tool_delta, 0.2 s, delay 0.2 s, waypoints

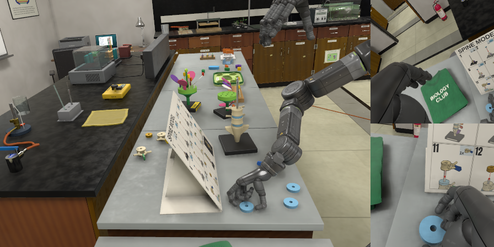R 149 636 751, -17 87 -47, -94 0 34, 34, tips 16 13 110, 15 81 111, 6 44 74, -10 41 66, -22 39 59. L 233 116 726, 0 100 0, 98 0 18, 96, tips 15 12 123, 21 -106 124, 4 -106 125, -13 -107 122, -28 -104 102. Base. Camera 638, -3 40 91, 100 7 0

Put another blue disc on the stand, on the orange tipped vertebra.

R499500503500499500487t501509496i501491496m500500500r500500499l501500499 L500500500500500500500
